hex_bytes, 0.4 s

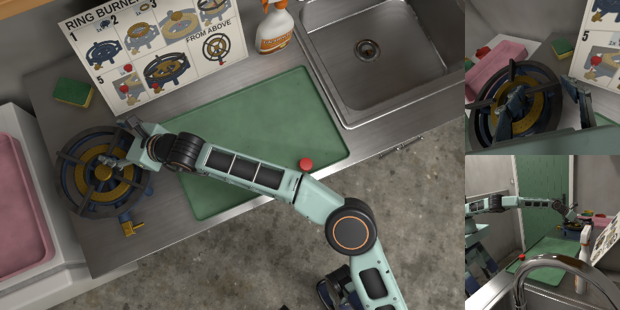R -297 974 256, -74 63 25, 36 6 93, 90. Base. Camera 1983, 0 98 22, 100 0 0

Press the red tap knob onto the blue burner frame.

93281F5CB7BE807837590800800800
